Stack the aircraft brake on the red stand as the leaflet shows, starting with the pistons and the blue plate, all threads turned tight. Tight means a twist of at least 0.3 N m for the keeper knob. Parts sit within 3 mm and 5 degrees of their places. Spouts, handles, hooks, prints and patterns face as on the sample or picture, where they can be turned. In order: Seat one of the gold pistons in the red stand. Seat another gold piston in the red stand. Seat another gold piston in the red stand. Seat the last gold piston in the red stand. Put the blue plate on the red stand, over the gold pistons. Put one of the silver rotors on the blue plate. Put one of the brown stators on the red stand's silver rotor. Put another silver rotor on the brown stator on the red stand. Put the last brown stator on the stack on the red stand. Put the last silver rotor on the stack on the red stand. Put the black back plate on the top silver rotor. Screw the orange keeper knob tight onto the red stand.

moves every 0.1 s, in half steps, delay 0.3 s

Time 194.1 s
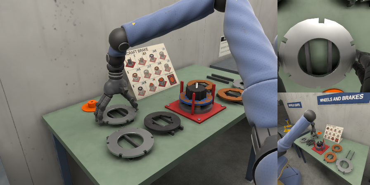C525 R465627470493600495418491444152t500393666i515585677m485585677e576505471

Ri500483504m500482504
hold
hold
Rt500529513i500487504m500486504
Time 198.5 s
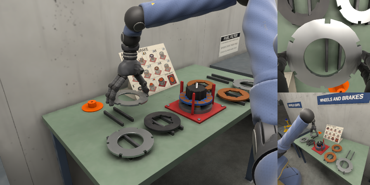C525 R483607473493600494419491442152t500405673i515596672m485596671e599500466

R603458519501498496500e575466442
R603456519501496496500e573472444
R604458521503498496500e572484452
R602462521503498496500e567490455
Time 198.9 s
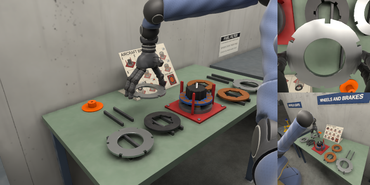C525 R504601478494600495420492441152t500405673i515596672m485596671e618500461

R597462520e561490454
R589462517501498496500e551488455
R580464514e541486456
R570470513501500496500e533488461
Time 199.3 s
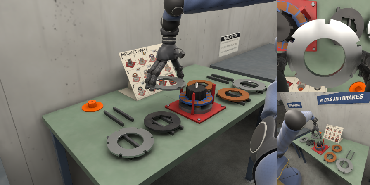C525 R526594482495600496421494439152t500405673i515596672m485596671e636497450

R564474514503500496500e527486462
R558482511501498496500e516474455
R549488508e509466448
R541496505502500498500e507478463
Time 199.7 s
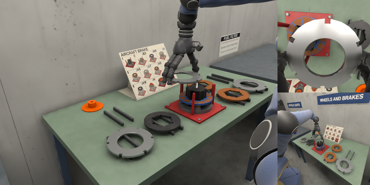C525 R543589485496600497422495438152t500405673i515596672m485596671e647496441

R535504505e512496484
R527512505e514508498
R521520503502498498500e513514506
R516526500e510516513
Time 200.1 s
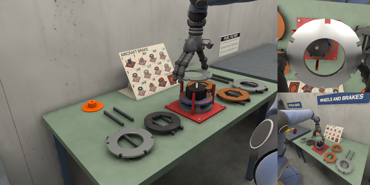C525 R554588487498600497422497437152t500405673i515597672m485596671e651491431

R510528499e508518515
R504526497e506518517
R502522498e504516516
R502506498e501508510
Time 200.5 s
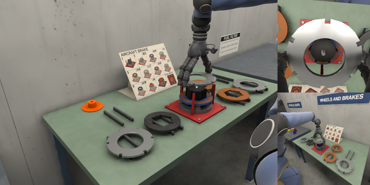C525 R559595489499600498423498436152t500405673i515597672m485596671e654494432

Re501502504
hold
R500490498
hold
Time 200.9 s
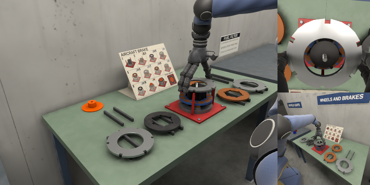C525 R559601489499600498423498436152t500405673i515597672m485596671e655497434

hold
R502496498
R502504498
R500508498
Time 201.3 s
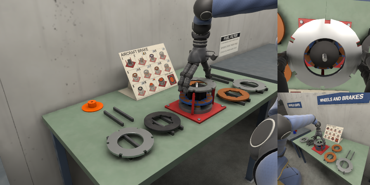C525 R559601489499600498423498436152t500405673i515597672m485596671e655497435

R500508498
R501508496
R502508498
R500510498
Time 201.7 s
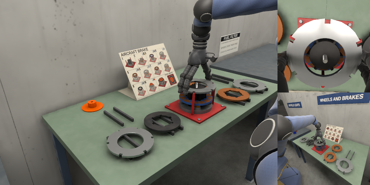C525 R559603489499600498423498436152t500405673i515597672m485596671e656498436

R500512498
R500516498
R500518498
R500518498
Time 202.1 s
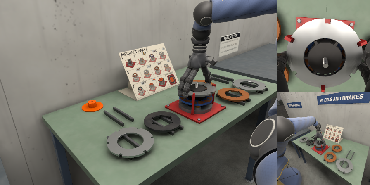C525 R559607489499600498423498436152t500405673i515597671m485596671e656500438

R500514498e497510510
R500508498e497506508
R500504498e499506508
Re499506506
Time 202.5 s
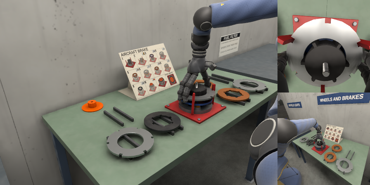C525 R559613489499600498423498436152t500405673i515597671m485596671e657503441

hold
hold
R502500498t500517506i500488504m500488504
Rt500501500i500500501m500500501
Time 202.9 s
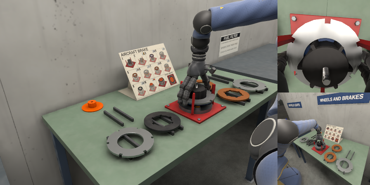C525 R559616489500600498423498436152t500405673i515597671m485596671e657504442

Rt500498500i500501499m500501500
Rt500497500i500502498m500502500
R500498498t500497500i500503498m500502500
R500492498t500492495i500512495m500507499
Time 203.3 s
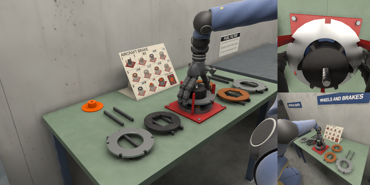C525 R559616489500600499423499436152t500405673i515598671m485598671e657504442

R500466498t500489492i500515493m500511495
R502434498t500492494i500514493m500506497
R503410504t500497498i500508495m500500499
R506404513t500501501i500502498m500497501e481454460
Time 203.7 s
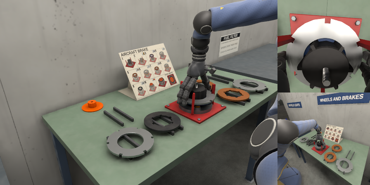C525 R559616489499600498423498436152t500399672i515603668m485602670e657504442

R516420542500496500500i500498500
R525446569500494500500t500502501i500495502m500499501
R530476589500494500500i500494504m500499501
R533498595500494500500i500494505
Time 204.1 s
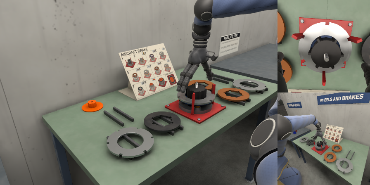C525 R560599490499600498423498436152t500392666i515616662m485606668e655496434

R535508596502494498500i500493505
R535510596502494498500i500495504
R533512595502494500500
R535514594502494500500
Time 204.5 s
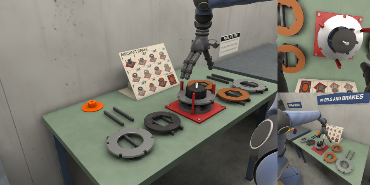C525 R565592505498600497426497433152t500394667i515611664m485605669e649492434

R534522592504494499500
R531536585504494499500
R525552565502496500500e478530545
R516562546502496500500
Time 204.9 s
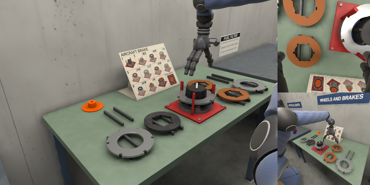C525 R573595529498600496429496429152t500394667i515605669m485605669e641494442

R509558523
R505546507502496500500
R502524500502498500500
hold
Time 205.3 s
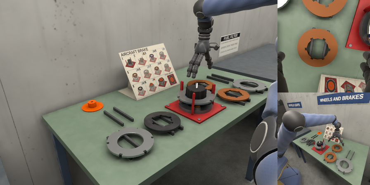C525 R579606544498600496432496427152t500394667i515605669m485605669e637499451

hold
hold
R500522498
R499544496
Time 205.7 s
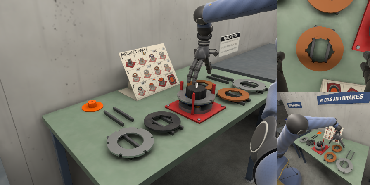C525 R579613545499600497433497426152t500394667i515605669m485605669e638502453

R500550498500502500500
R500538498
R501528496
R502520498
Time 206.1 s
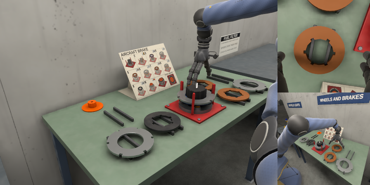C525 R579618545499600497433497426152t500394667i515605669m485605669e639505455

hold
R500500498
hold
hold
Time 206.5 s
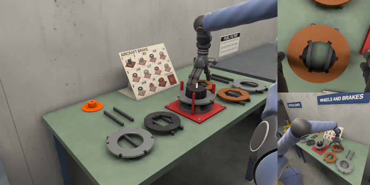C525 R579625545499600497432497426152t500394667i515605669m485605669e641508457

Ri500493506m500493506
Ri500480509m500480509
Ri500482508m500482508
Ri500489504m500489504
Ri500494501m500495501
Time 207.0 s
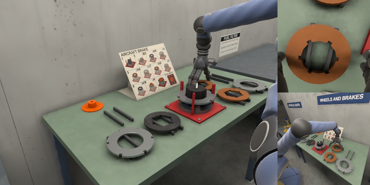C525 R579626545499600497433497426152t500394667i515604670m485604670e641509457

hold
hold
Rm500499500
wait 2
Rt500512507i500495500m500496500
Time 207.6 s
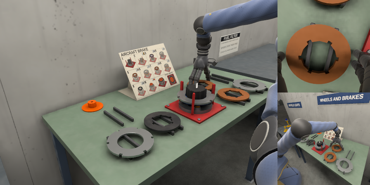C525 R579626545499600497433497426152t500394668i515584678m485585678e641509457

Rt500522509m500495500
Rt500520508i500495500m500495500
Rt500509505i500495500m500495500
Ri500495500m500495500
Rt500510504i500496501m500496501
R499498496500500502500t500525507i500488503m500488503
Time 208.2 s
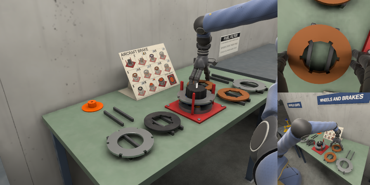C525 R579626546499600497432497426152t500404673i515579678m485580678e641509457

Rt500537508i500479503m500479503
Rt500540508i500473503m500473503
Rt500537507i500472503
Ri500471503
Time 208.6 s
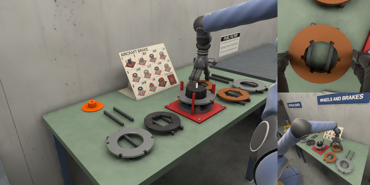C525 R579625545499600498432498426148t500407675i515578678m485578678e641509457

Rm500472503
hold
Ri500491500m500492500
Ri500483502m500483502
Rt500535507i500482503m500482503
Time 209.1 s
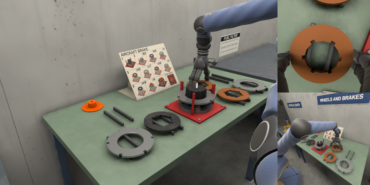C525 R579625545499600498433498426146t500410675i515578678m485579678e642509457

Rt500531506i500478504m500478504
Rm500479504
Rt500530506i500479503m500480503
hold
